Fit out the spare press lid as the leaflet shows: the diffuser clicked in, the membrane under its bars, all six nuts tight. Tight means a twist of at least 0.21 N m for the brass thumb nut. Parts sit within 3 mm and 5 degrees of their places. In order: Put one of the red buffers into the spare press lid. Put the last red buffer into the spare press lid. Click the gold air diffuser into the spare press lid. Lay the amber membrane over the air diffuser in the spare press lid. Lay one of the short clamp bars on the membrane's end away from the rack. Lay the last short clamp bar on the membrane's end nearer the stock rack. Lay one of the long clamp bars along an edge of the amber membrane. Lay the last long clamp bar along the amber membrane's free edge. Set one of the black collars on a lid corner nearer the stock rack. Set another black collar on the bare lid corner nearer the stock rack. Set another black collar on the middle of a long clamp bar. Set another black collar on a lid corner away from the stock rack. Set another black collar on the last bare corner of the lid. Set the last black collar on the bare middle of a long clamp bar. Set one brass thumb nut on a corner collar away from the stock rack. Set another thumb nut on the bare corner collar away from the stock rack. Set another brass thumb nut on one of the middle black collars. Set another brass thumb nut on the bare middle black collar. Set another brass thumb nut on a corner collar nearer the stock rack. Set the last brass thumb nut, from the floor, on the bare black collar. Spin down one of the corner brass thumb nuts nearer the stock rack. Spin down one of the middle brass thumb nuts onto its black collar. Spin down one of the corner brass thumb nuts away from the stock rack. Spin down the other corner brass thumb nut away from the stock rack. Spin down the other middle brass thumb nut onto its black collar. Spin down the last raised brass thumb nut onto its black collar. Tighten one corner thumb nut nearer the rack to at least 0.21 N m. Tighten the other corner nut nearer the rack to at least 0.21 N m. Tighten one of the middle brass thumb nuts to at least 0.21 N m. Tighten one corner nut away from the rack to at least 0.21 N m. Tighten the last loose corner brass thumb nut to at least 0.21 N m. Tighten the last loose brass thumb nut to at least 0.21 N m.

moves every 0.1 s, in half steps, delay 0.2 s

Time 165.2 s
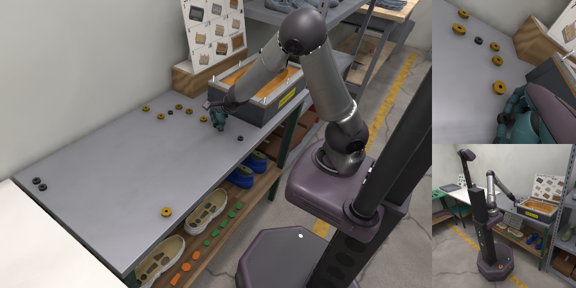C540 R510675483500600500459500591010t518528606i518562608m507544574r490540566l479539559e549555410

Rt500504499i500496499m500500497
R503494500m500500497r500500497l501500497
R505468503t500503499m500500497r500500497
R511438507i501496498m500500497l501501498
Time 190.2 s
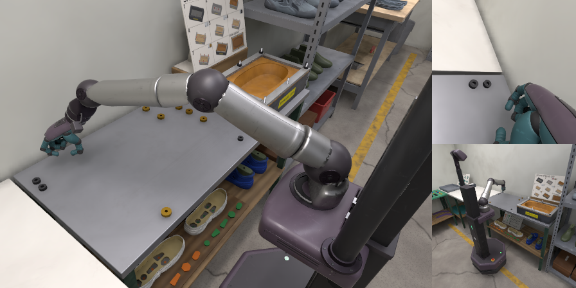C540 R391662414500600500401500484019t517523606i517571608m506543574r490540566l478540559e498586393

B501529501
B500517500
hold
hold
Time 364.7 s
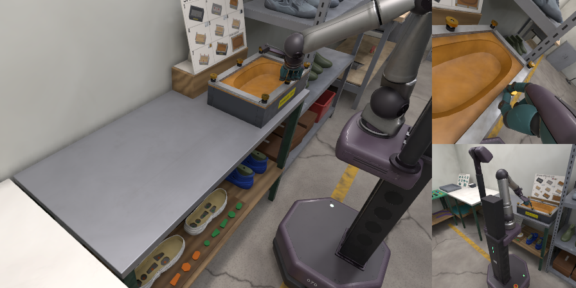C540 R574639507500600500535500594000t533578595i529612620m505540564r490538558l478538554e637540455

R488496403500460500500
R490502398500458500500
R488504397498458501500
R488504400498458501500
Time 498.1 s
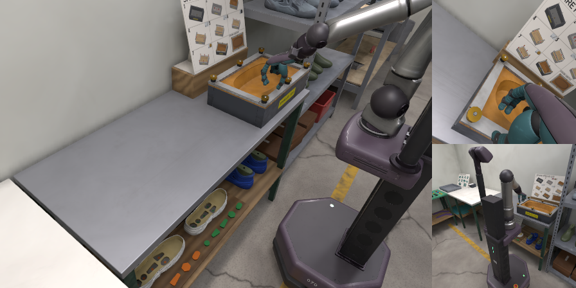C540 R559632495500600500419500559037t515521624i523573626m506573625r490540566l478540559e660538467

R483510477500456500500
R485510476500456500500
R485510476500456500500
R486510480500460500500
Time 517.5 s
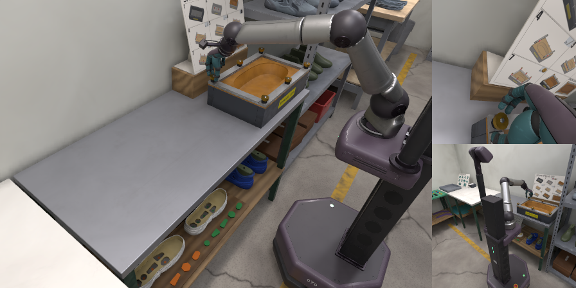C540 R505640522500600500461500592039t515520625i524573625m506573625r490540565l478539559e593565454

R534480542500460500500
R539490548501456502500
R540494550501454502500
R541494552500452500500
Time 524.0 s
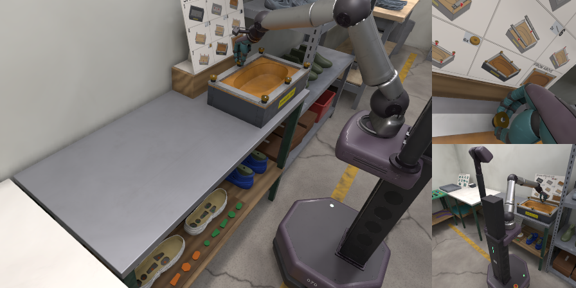C540 R534641562500600500461500592019t513530624i523564625m504563625r490543556l478541551e600558474

R499498498500522500500
R499498498500522500500
R499498498500522500500
R499498498500522500500t510539481i497478491
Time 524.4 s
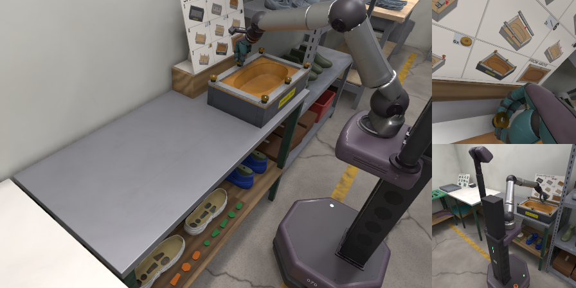C540 R534641562499600500473500596019t512530624i523564625m504563625r490543556l478541551e596560470

R499498498500522500500
R499498498500520500500
R499498498500520500500
R499498498500522500500
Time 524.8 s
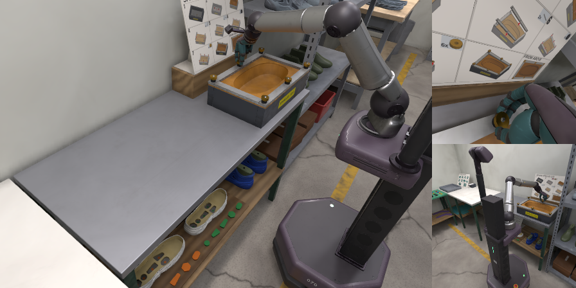C540 R534641562499600500486500599019t512530624i524564625m504563625r490543556l478541551e593563468

R503498500500496500500
hold
Rt512539481i496478491
hold
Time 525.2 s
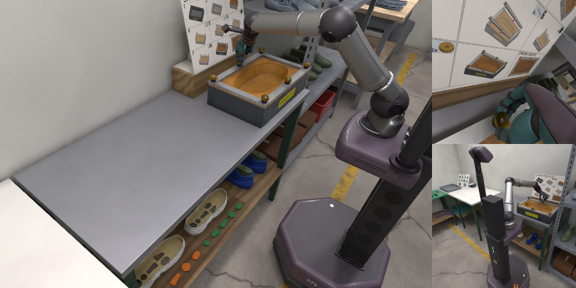C540 R534641562500600500495500600019t512530624i524564625m504563625r490543556l478541551e591566467

hold
R500498500500518500500
R500498500500536500500
R500498500500548500500
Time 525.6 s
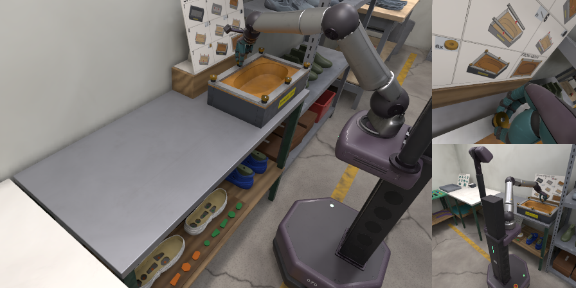C540 R534641562500600500489500599019t513530624i524564625m504563625r490543556l478541551e592564467

R500498500500552500500
R502498499500554500500
R503498500500554500500
R503498500498554501500
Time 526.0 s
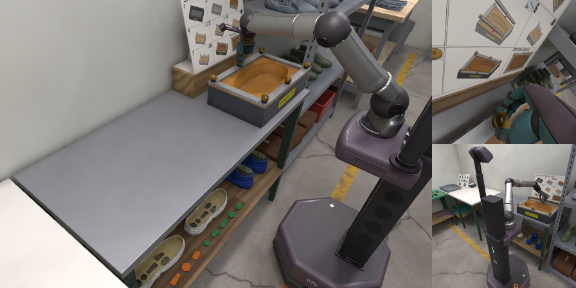C540 R534641562500600500513500599019t512530624i524563625m504563625r490543556l478541551e587570466

R503498500498552501500
R503498500500536500500t515539481i495478490m501480490
R503498500500520500500
Rt518539481
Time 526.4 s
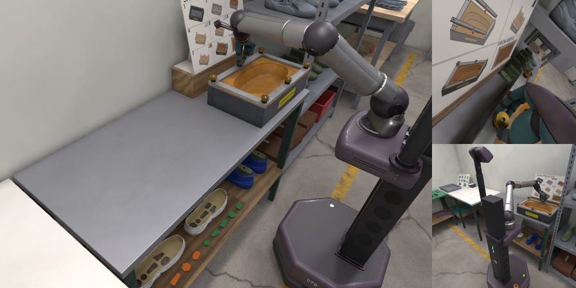C540 R534641563499600500543500590018t509530624i525563625m504565625r490543556l478541551e581578468

Ri499478491
Rt519540480m498480491
Rt515531488i498483494m498485494
R500498500t504511497i497494498m500495498
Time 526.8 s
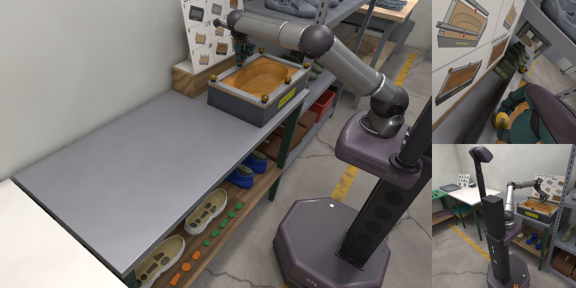C540 R534641563499600500551500586019t508530624i522564625m507564625r490543556l478541551e580580469

R500496500t499499500i499501500m501501500
Rt500497500i499503500m501503500
Rt500495500i499505500m500504500
R503494500t504489500i499511500m500510499r500499502l501499504
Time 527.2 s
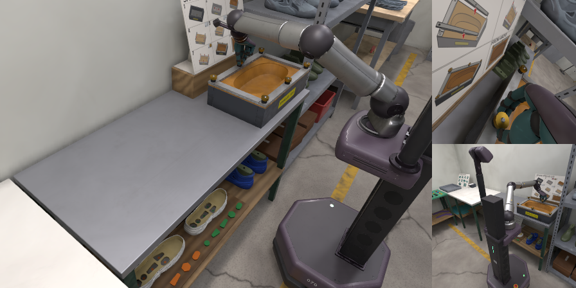C540 R534641563499600500551500586022t508528624i523565625m507566626r490543556l478541551e580580469

Rt505492500i500512499r500498506l500499503
Rt505496500i501504500m499503500r500498506l501498505
Rt503500500i501498500r500500502l500499503
Rt502501500r500500502
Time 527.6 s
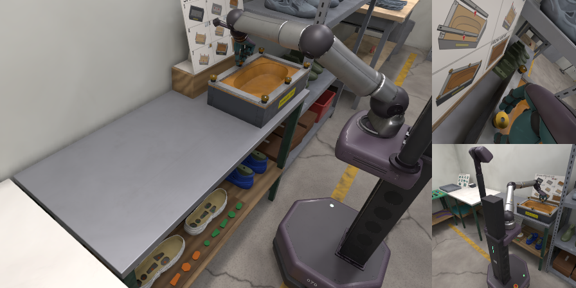C540 R534640562499600500551500586041t511519624i522576625m507575625r490541559l478541553e580580469

Ri501498500m500499500r500500502l500500502
hold
Rr500500502l501500502
Rr500500502l501500502
hold
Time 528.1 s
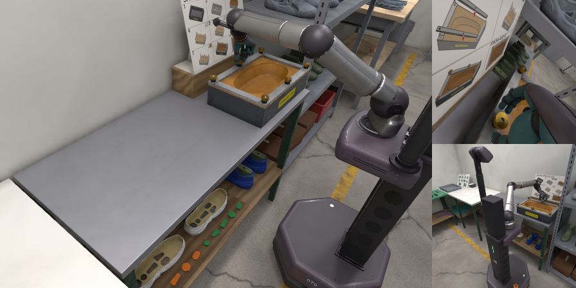C540 R534640563499600500551500586039t514519624i524574625m506574625r490541564l478539558e580580470

R506498500
hold
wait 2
R503474500
R506446498t501494500i500507500m500506500
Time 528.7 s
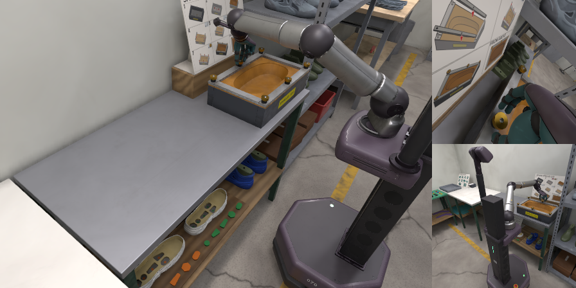C540 R534640563499600500551500586039t514519624i524574625m506574625r490541566l479539559e580580469

R518418490t501490500i500511500m500510500
R534408479i500509500
R550406466
R563412457
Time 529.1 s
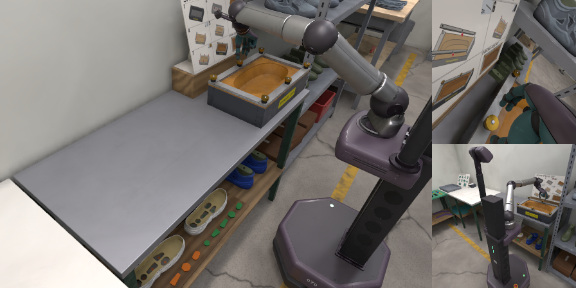C540 R536630562499600500551500586054t515512624i524582625m506582625r490541566l479539559e582577469

R566420454
R566426457
R555438463e541462462
R545454472
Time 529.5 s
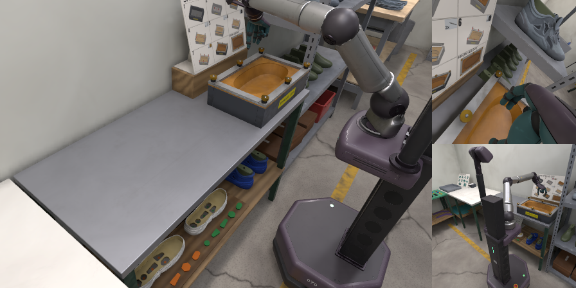C540 R546615554499600500551500586059t515510624i524584625m506584625r490541566l479539559e591566462

R525472484
hold
R504496499
hold
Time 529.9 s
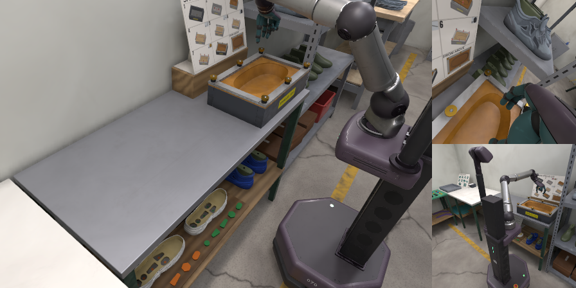C540 R552608550499600500551500586059t515510624i524584625m506584625r490541566l479539559e597560456

hold
hold
hold
hold
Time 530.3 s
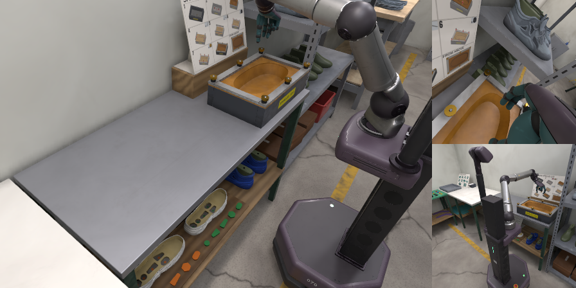C540 R552607549499600500551500586059t515510624i524584625m506584625r490541566l479539559e598560456

hold
hold
hold
hold
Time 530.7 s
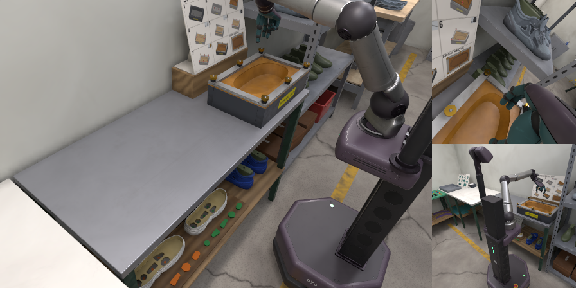C540 R552607549499600500551500586059t515510624i524584625m506584625r490541566l479539559e598560456

done
